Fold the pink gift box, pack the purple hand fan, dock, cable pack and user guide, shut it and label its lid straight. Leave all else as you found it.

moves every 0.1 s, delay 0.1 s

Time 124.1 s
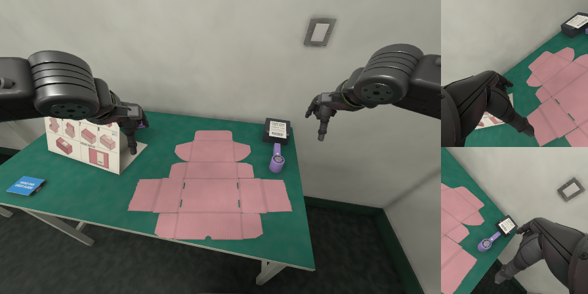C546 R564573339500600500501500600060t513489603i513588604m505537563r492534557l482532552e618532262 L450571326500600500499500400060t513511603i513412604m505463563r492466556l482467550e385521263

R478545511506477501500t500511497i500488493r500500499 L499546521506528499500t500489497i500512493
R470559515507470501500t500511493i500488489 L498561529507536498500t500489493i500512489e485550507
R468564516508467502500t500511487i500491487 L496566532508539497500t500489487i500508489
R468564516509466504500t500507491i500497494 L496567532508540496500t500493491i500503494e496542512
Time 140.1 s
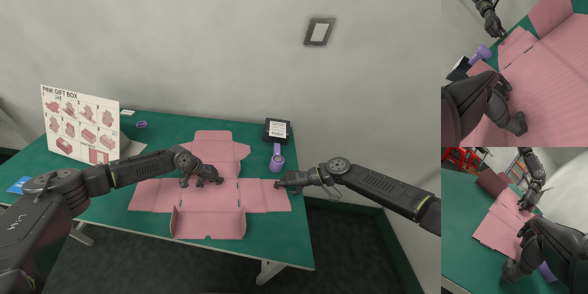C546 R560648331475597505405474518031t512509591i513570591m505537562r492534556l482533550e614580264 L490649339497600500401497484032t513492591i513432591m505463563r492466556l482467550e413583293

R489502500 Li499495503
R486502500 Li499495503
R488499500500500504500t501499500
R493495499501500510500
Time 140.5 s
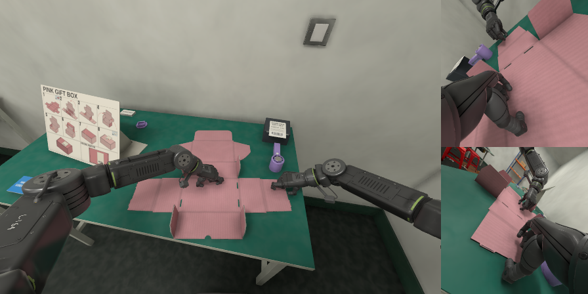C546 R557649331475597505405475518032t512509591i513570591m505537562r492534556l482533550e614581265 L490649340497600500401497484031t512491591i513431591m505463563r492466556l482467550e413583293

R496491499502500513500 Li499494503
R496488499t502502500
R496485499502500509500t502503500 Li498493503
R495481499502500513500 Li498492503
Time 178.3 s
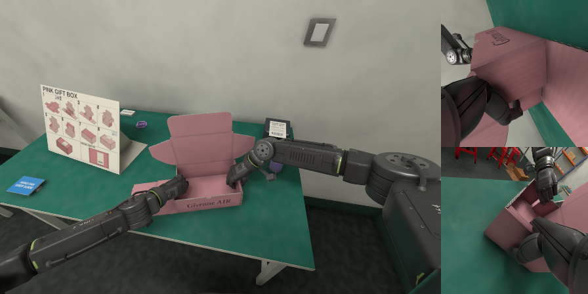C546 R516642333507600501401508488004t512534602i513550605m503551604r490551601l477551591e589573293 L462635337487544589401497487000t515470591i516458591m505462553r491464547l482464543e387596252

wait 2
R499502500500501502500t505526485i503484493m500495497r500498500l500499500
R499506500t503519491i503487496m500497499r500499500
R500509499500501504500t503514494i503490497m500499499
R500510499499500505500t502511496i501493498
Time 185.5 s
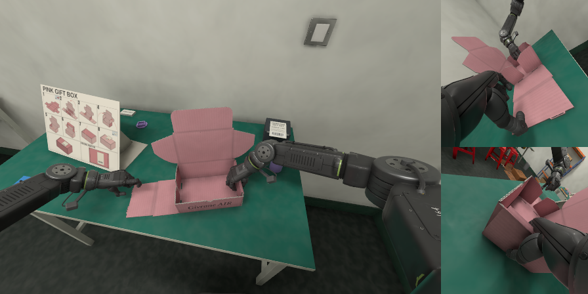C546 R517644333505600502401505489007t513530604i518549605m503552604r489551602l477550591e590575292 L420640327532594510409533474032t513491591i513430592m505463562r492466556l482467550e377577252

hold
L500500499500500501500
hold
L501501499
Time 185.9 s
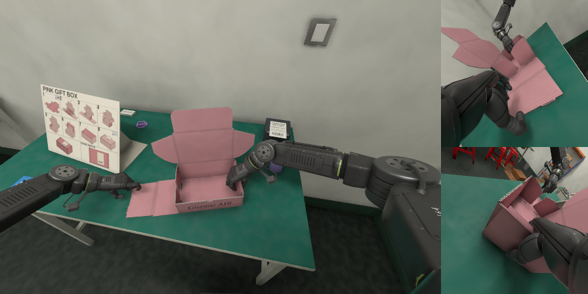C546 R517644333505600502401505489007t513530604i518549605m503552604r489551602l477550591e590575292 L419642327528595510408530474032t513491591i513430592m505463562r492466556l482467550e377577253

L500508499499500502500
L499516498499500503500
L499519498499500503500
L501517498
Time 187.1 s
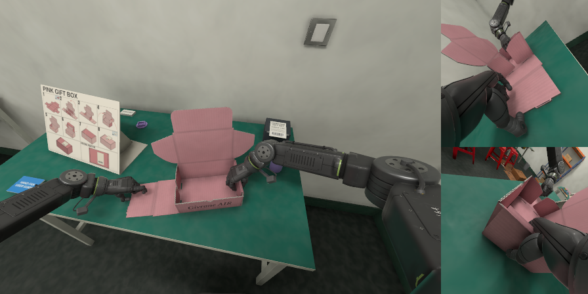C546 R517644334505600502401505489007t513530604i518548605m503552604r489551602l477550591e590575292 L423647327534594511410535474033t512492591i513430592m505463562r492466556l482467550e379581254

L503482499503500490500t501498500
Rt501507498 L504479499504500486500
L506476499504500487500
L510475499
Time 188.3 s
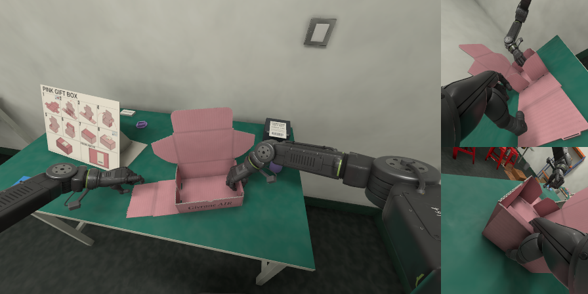C546 R517644334505600502401505489007t513530604i518548605m503552604r489551602l477550591e590575292 L423636327539591513412541475031t513491591i513430592m505463562r492466556l482467550e377576251

L486525498496500513500
hold
hold
hold
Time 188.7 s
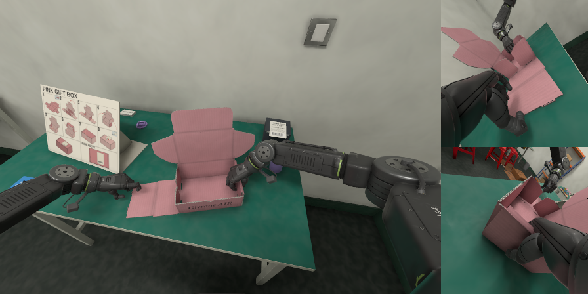C546 R517644333505600502401505489007t513530604i518548605m503552604r489551602l477550591e590575292 L419642327528595509408530473031t513491591i513430592m505463562r492466556l482467550e377577252

hold
L500509499500500502500
L499518498499500503500
L499521498499500503500
L500518499
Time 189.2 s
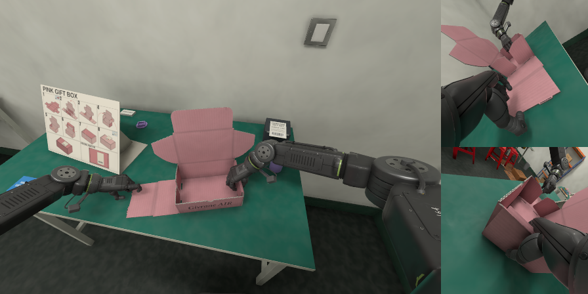C546 R517644334505600502401505489007t513530604i518548605m503552604r489551602l477550591e590575292 L419646326526596509408527473031t513491591i513430592m505463562r492466556l482467550e378579253

L505511500
L509505500
L513504501
L514504501500500498500
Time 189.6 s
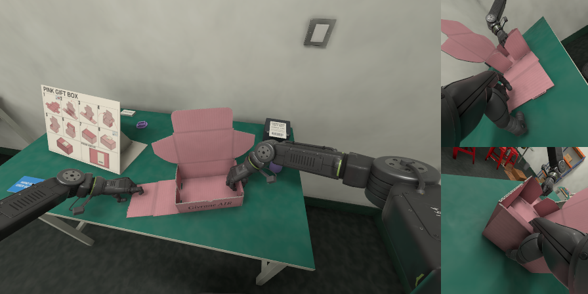C546 R517644334505600502401505489007t513530604i518548605m503552604r489551602l477550591e590575293 L420649327524597509407526473031t512491591i513430592m505463562r492466556l482467550e379581254

L511499500502500493500t501501501
L507494499504500487500
L503490499503500488500
L502487499502500491500t502500500
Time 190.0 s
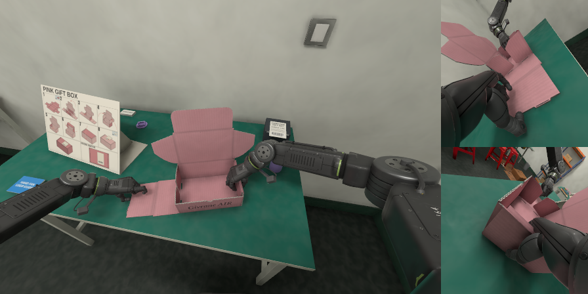C546 R516644334505600502401505489007t513530604i518548605m503552604r489551602l477550591e590575292 L423648327532594511410534474033t512492592i513430592m505463562r492466556l482467550e379582253

L503482499503500490500
L504479498505501486500
L506476499504501487500t501498499
L509475500t501497499
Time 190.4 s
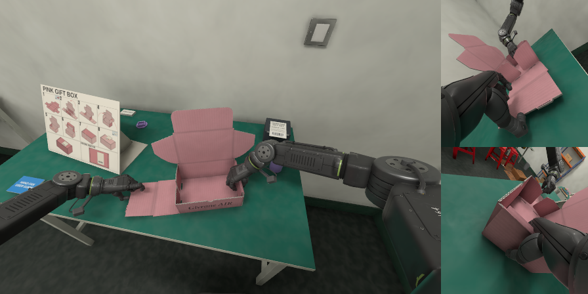C546 R517644334505600502401505489008t513530604i518548605m503552604r489551602l477550591e590575292 L423641327544589514415546476034t513493592i513430592m505463562r492466556l482467550e379582251

L515474501
L519474501t500496499
L520478501
L517485501500500500500
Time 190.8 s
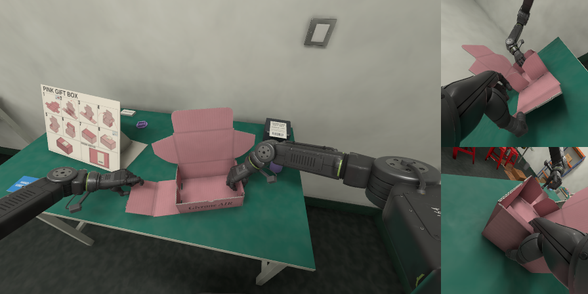C546 R517644334505600502401505489008t513530604i518548605m503552604r489551602l477550591e590575292 L428632327547587515416549476032t513492591i513430592m505463562r492466556l482467550e377579250

L498501499499500504500
L478517497497500510500
L470530496495499515500
L475534497495499517500t500501500
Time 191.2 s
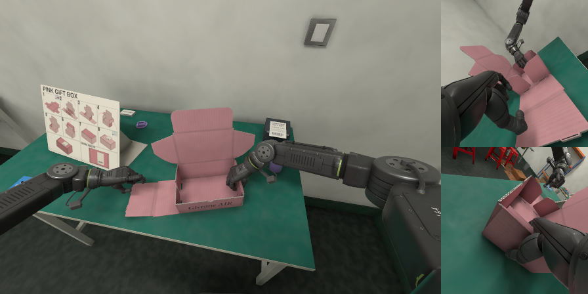C546 R516644333505600502401505489007t513530604i518548605m503552604r489551602l477550591e590575292 L425634327541590513413543475030t513489591i513430592m505463562r492466556l482467550e377578250

L486525498497500512500t500502501
L494512499498500507500
L499502499
L501499499500500501500
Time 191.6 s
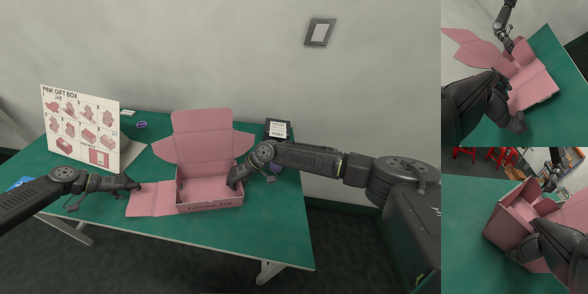C546 R517644333505600502401505489007t513530604i518548605m503552604r489551602l477550591e590575292 L419642327528595510408530473031t513491591i513430592m505463562r492466556l482467550e378579251

L501499499
hold
L501501499
L504511500499500502500
L508520500499500503500
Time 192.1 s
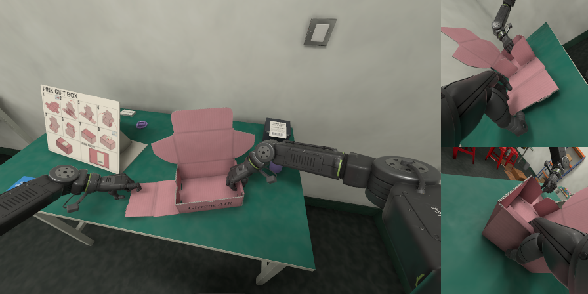C546 R517644333505600502401505489007t513530604i518548605m503552604r489551602l477550591e590575292 L419643326528596510408530473032t513491591i513430592m505463562r492466556l482467550e378579251

L515518501500500501500
L520507502501500498500
L517492501503500492500
L510479500504500488500
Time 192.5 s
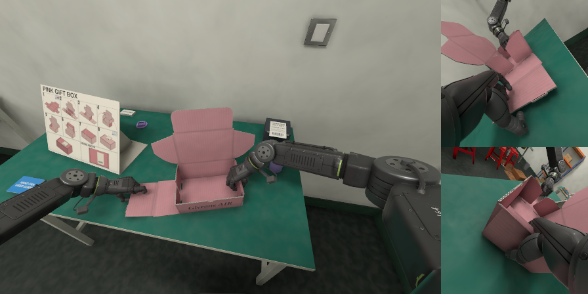C546 R517644333505600502401505489007t513530604i518548605m503552604r489551602l477550591e590575292 L425648327528596509408530473032t513491591i513430592m505463563r492466556l482467550e380583253

L507466499504500486500
L510455499504500486500
L519447501504500489500
L530443502503500492500
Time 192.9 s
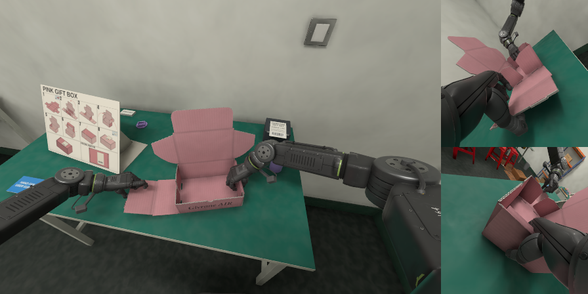C546 R517644333505600502401505489007t513530604i518548605m503552604r489551602l477550591e590575292 L428635327543589514414545475032t513491592i513430592m505463562r492466556l482467550e378580250

L544443504501500497500
L556448505499500501500t499500499e500488515
L565458506498500505500e506494526
L570470507497500508500e513500536
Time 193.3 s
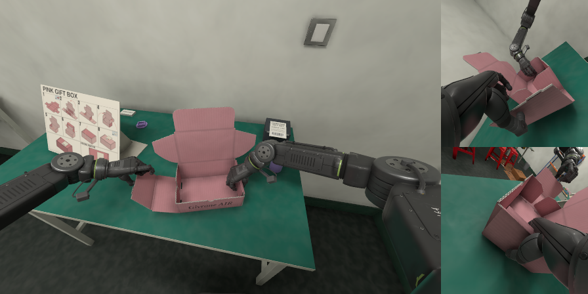C546 R517644334505600501401505489008t513530604i518548605m503552604r489551602l477550591e590575292 L444616329545588515415547475032t512491591i513430592m505463562r492466556l482467550e377575253

L572485508497500511500e521506545
L572496508496500514500e528507552
L568508508496500515500e534509553
L562518507496499514500t501500500e538509550
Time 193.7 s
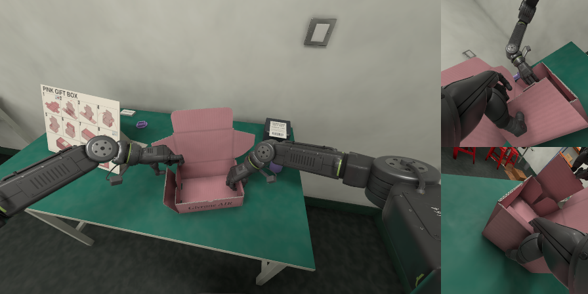C546 R517644333506600502401506488008t513530604i518548605m503552604r489551602l477550591e590575292 L469612332531594510409533474032t512491591i513430592m505463563r492466556l482467550e386577270

L552527506497499514500e538511542
L540534504497499513500
L527536502497500512500t501499500
L515535501497500510500
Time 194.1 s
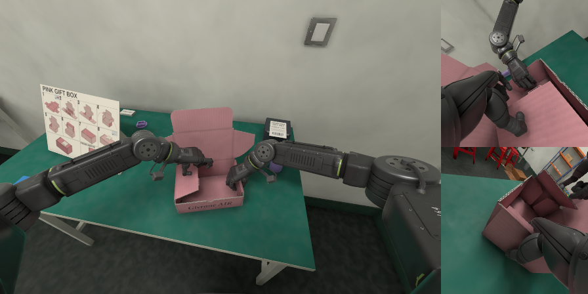C546 R516643333506600502401506488007t513530604i518548605m503552604r489551602l477550591e590574292 L485621334515599506405516472032t513491591i513430592m505463563r492466556l482467550e398581283

L505533500498500508500
L500530500499499506500
L498521499
L498506499
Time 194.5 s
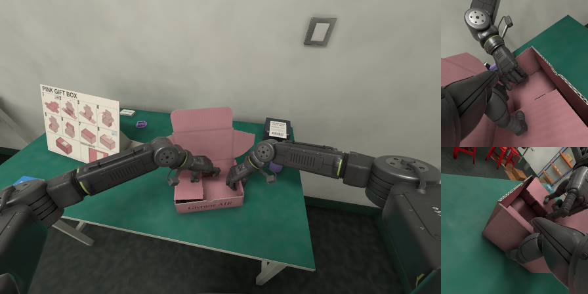C546 R516643333506600502401506488007t513530604i518548605m503552604r489551602l477550591e590574292 L487632334506600503404506472031t513491591i513430592m505463563r492466556l482467550e402584285

L495480498501500496500
L488457497503500491500
L469445495504500486500t500501500
L449446492504501484500
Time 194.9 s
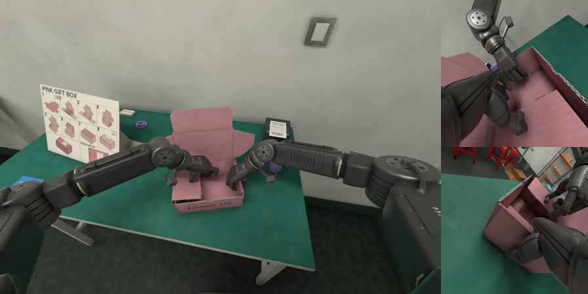C546 R516643333505600502401506488007t513530604i518548605m503552604r489551602l477550591e590574292 L485624333511599505405512472031t513490591i513430592m505463563r492466556l482467550e396581281

L433460490504501483500t499501500
L426475489505501483500
L426493490505500484500e466486446
L430502490504500486500
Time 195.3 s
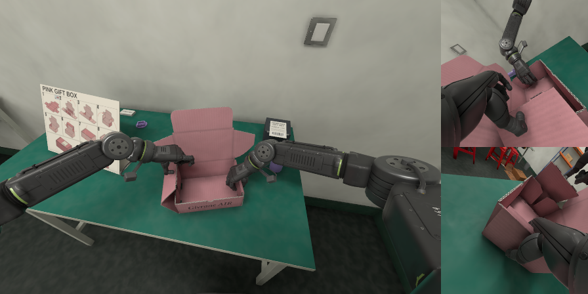C546 R517643333506600502401506488007t513530604i518548605m503552604r489551602l477550591e590574292 L463611331531595511409533474032t512491591i513430592m505463563r492466556l482467550e380575262

L439498487502500491500
L448487483
L454478480
L460477479
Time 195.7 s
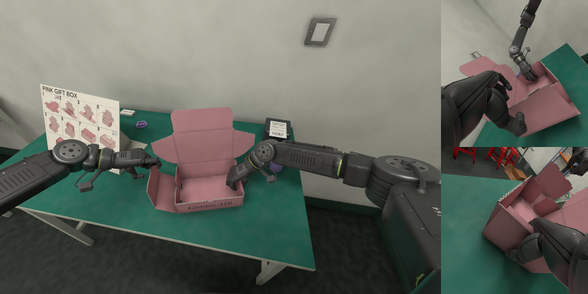C546 R517643333506600502401506488007t513530604i518548605m503552604r489551602l477550591e590574292 L442609326540591513413542475032t512491591i513430592m505463563r492466556l482467550e374567249

L472483485
hold
hold
hold
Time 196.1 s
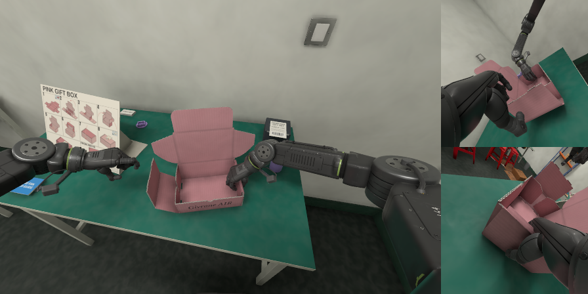C546 R517643334506600502401506488007t513530604i518548605m503552604r489551602l477550591e590574293 L433604322540591513413542475032t512491591i513430592m505463563r492466556l482467550e372562244

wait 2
Lt501501503i500497504m500500503r500500501
Lt503506509i501491510m499499517r500502510l500501503
Lt500512512i502485512m498481535r499494531l500500522
Lt498515509i503487508m498454538r497465545l497480539
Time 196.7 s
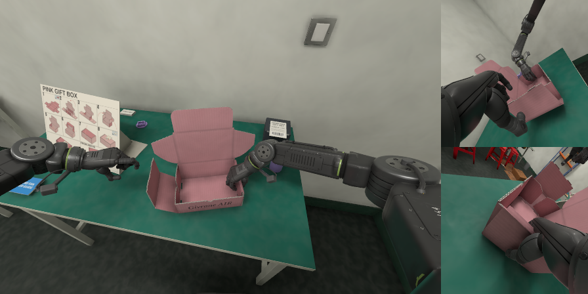C546 R517643334506600502401506488007t513530604i518548605m503552604r489551602l477550591e590574292 L433604322540591513413542475038t514495597i513424599m505464572r492468561l482468552e372562244

Lt500512504i504490503m499454526r498445536l493451534
Lt501508500m500465509r499455518l494446515
Lt500504500i502498500m500483500r501475501l496463499
Lr500488498l500484495
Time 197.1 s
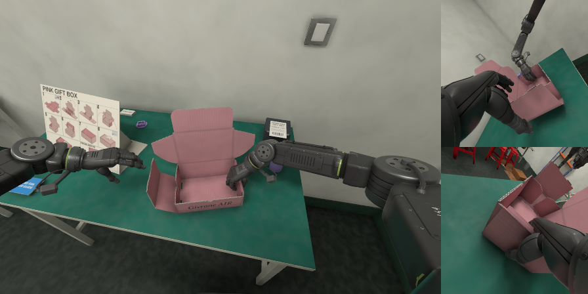C546 R517643334505600502401506488007t513530604i518548605m503552604r489551602l477550591e590574292 L433604322540591513413542475081t514509603i517410604m503416606r489419604l476422590e372562244

Lt499501500
L497500499501501499500t500492501i500506501m500504500r500501499l501500500
L484504498502504496500i500508501m500506500l500504502
L472511497502507493500t500493501i500507501l500504502
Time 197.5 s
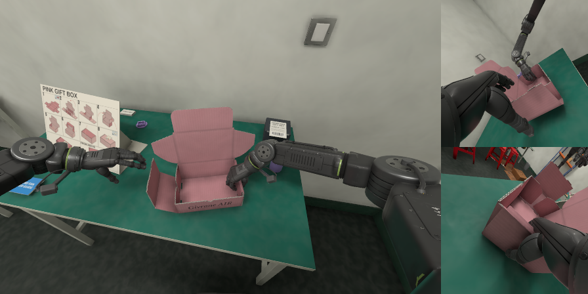C546 R517643334505600502401506488007t513530604i518548605m503552604r489551602l477550591e590574292 L432604322541590513413543476081t513507604i517414605m503413605r490413602l477414587e372562244

Rt500507498 L473523498502507493500t500498500i500502500m500501500r500504500
L483535499501505495500t500491501i500504501m500502500
L494543499t500499500i500501500m500503500
L504541500
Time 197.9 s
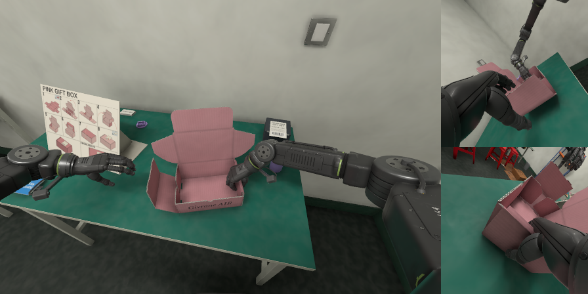C546 R517643334505600502401506488008t513530604i518548605m503552604r489551602l477550591e590574292 L424613322549586511415550483069t513499605i517420606m503417605r490418602l477418589e373568246

L524526502
L544508505t500502500e506512512
L558495506e507510516
L563490507e508511518
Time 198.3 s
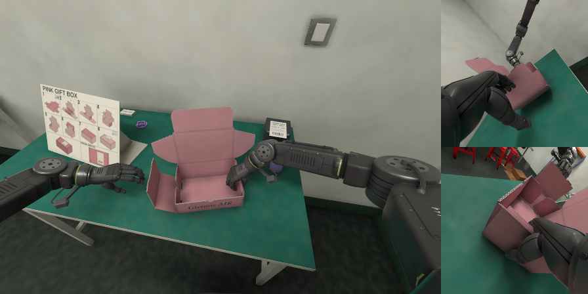C546 R517643334505600502401506488008t513530604i518548605m503552604r489551602l477550591e590574292 L433622323549587511415550483070t513502604i517420605m503419605r490419602l477418589e375573249

L564495506e512516522
L561503506i500499500e515521523
L553512506e517522523
L544518505e517521521
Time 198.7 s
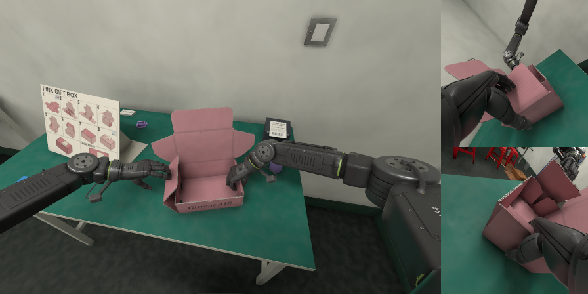C546 R517644333505600501401506488008t513530604i518548605m503552604r489551602l477550591e590575292 L455622325549587511415550483070t513502605i517419605m503419605r490419602l477418589e380580257

L532520503
L522520501500500501500
L515518500499500508500
L512516501497500515500
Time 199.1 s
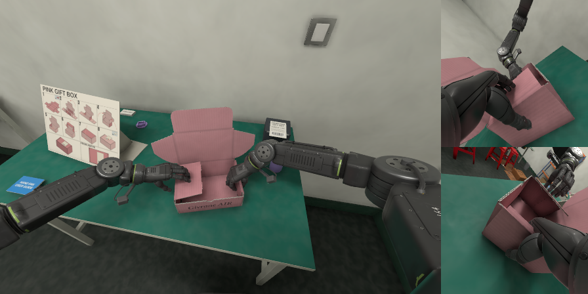C546 R516644333505600502401506488007t513530604i518548605m503552604r489551602l477550591e590575292 L466629326548587511415549483070t513502605i517419605m503419605r490419602l477418589e384584262

L508515501496500519500
L505515501496499518500i500501500
L501516500497499516500m500500501
L499515499498500512500
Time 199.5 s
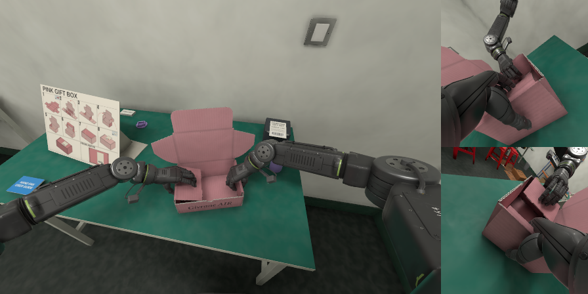C546 R516644333505600501401506488007t513530604i518548605m503552604r489551602l477550591e590575292 L467635327529595507406530481071t513502605i517419605m503419605r490419602l477418589e386581268

L498510499499500508500m500501501
hold
Li501501500
Lm500502500
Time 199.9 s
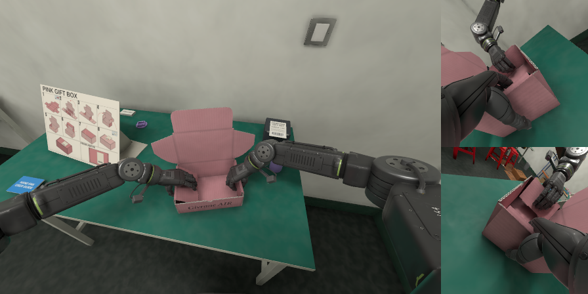C546 R516644333505600502401506488007t513530604i518548605m503552604r489551602l477550591e590574292 L467638327521598506404521481071t513502605i517419605m503418606r490419602l477418589e387581269

hold
L501500499500500501500t500497500m500499500r500503500
L502500500499500504500t500496500i500501500r500505500l500501501
L504501500498501507500t500496500r500505500
L504501501498501510500t500496500r499500500l500502501
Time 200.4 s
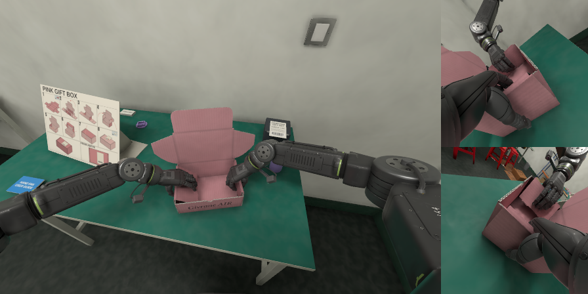C546 R516644333505600502401506488007t513530604i518548605m503552604r489551602l477550591e590574292 L467638327518598505404519481068t513499605i518420605m503418606r490421602l477418589e388581271

L504502500498501512500t500496500r500499500l500504502e508493516
L502502500498501513500t500496500l500505502e508492516
L500502500498501513500t500496500
L499502500498501512500t500496500l500505501
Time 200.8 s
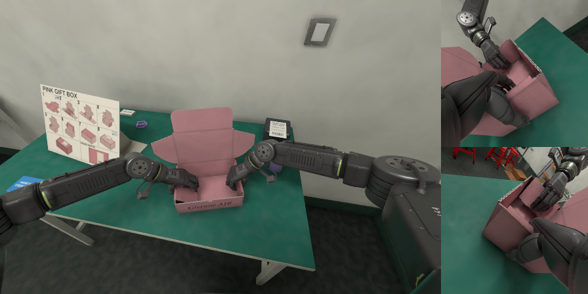C546 R516643333505600502401506488007t513530604i518548605m503552604r489551602l477550591e590574292 L467639327504600502402504482064t513495605i518420605m503417606r490421602l477423591e390578276

L498503499498502511500t500501500i499502501r500501500l500502500
L498503499498502508500t500494500i499506501m500502500r500502500l500498499
L497503499499502506500i500507501
L497502499t500493500l500498500
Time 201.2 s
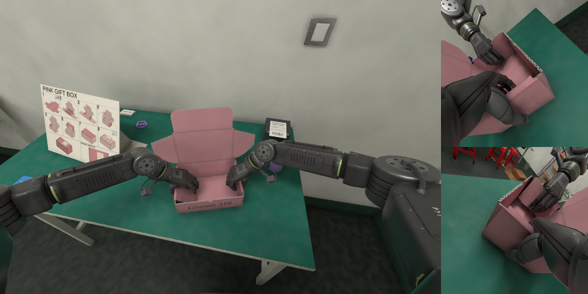C546 R516643333505600502401506488007t513530604i518548605m503552604r489551602l477550591e590574292 L466640327492600500402492484060t513492605i517422606m503418606r490422602l477425591e392577278

L496502499500501500500i500505500m500502500r500502500
L496502499500501498500t499496500i500506500m500503500l500502501
L496501499500502497500i500506500l500503501
L496500499501502497500t499497500i500506500m500503500r500502500l500503500
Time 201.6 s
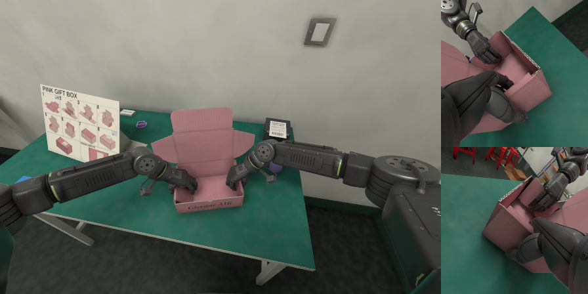C546 R516643333505600502401506488007t513530604i518548605m503552604r489551602l477550591e590574292 L465640327492600500401492485051t513486605i518425606m503421606r490424602l477424591e391577278

L496500499501502497500t500497500i500506500m500503500l500504500
L496500498501501496500t501496499
L495499498500501496500t501496499i500506500m500503500r500502500l500503500
L495499498500501496500t500496499m500503499
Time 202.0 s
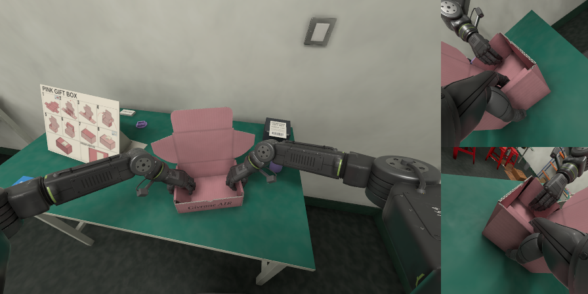C546 R516643333505600502401506488007t513530604i518548605m503552604r489551602l477550591e590574292 L464640326496600501401496487044t513482604i518428606m503424606r490425602l477429592e390578276

Li500506499m500503499l500502500
Lt500497500m500503500r500501500l500502500
Lt500497499i500506499m500503500r500501500l500503500
R500499499500500500500 Lt500495499i500506500m500503500r500502500l500503500
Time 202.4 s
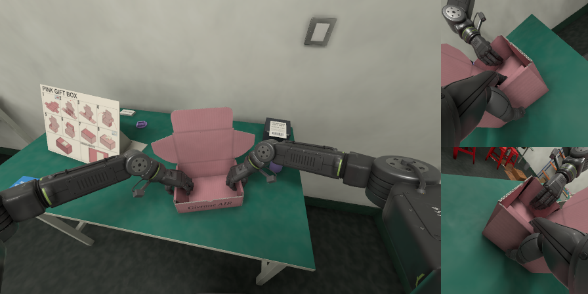C546 R516643333505600502401506488007t513530604i518548605m503552604r489551602l477550591e590574292 L463640326499600501401499488037t513479604i518432605m503428605r490427602l477431592e389578275

Lt500494499i500507500m500504500l500503500
Rm500499501 Lt500494499i500507500r500502500
Lt501494499i500507499m500504500r500502500l500502500
Rm500499500 Lt501493499i500508499m500504500r500502500l500503500
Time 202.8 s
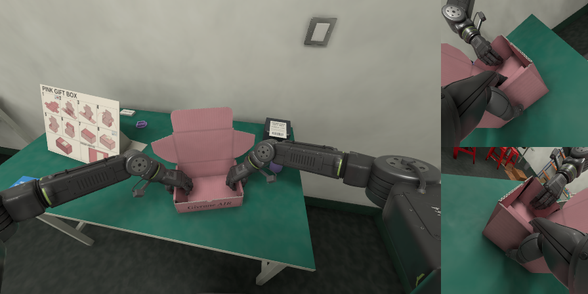C546 R516643333506600502401506488007t513530604i518549605m503552605r489551602l477550591e590574292 L463640326499600501401499488027t513474603i518436605m503432605r490429602l477435592e389578275

Rt501507498i499495499 Lt501491498i500508499r500502500
Lt501490497i499508499m500504499r500502500l500503500
R500501499 L500499499500500499500t501488496i499507499m500504499r500502500l500503500
R500502499499500501500i500496498 L500499500t501487496i500507499r500502500l500503500
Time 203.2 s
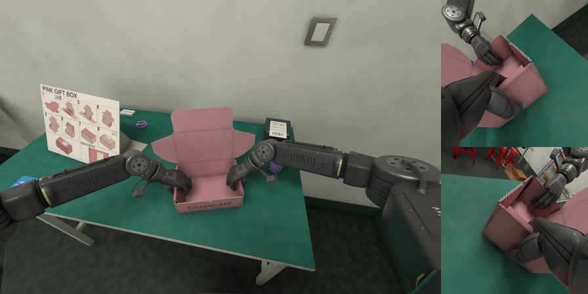C546 R516643333506600502401506488007t513530604i517548605m503551604r489551602l477550591e590574292 L463640326499600501401499488019t513471603i518442605m504436605r490431602l477438592e389578274

Rt500508497 L499499500499501498500t501486496m500503500r500503500
L498499500500501498500t501486495i500506499m500503500l500502500
Ri500497499 L499499499500500498500t501485494i500507498m500504500r500503500l500502500
Lt501484493i499508497m500504499r500503500l500503500
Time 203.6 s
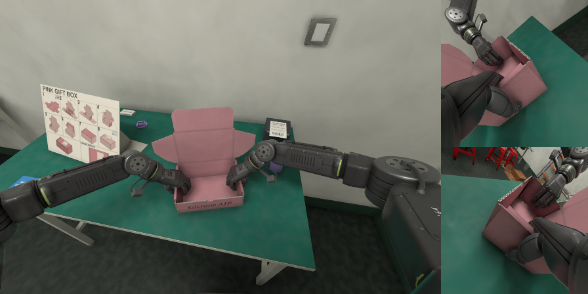C546 R516643333505600501401505488007t513529604i517547604m503551604r489551602l477550591e590575292 L462640326501600500401501488011t514466602i518446604m504440604r490434602l477441592e389578274

Rt501509498 Lt501484493i500508497m500504499r500503500l500503500
Lt501484493m500503499r500503500
Lt502483492i500508498r500503500
Lt502482491i499509497m500502500r500503500l500501500
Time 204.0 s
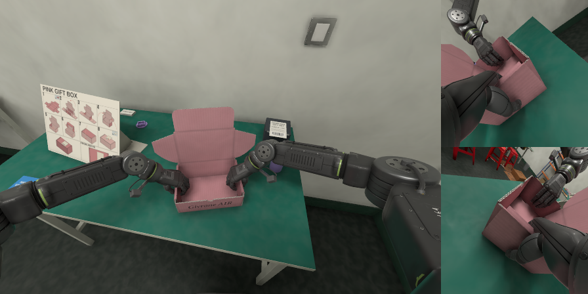C546 R517643333505600501401505488007t513529604i517548605m503551604r489551602l477550591e590575292 L461640326502600500401502488006t513465602i518448604m504444603r490437602l477444592e389578274

Lt502480490i499510497m500502500r500503500l500502500
Lt502479489i499512496m500503499r500503499
Lt502478489r500504499
L502500500t503477488i500513495m500503499l500501500
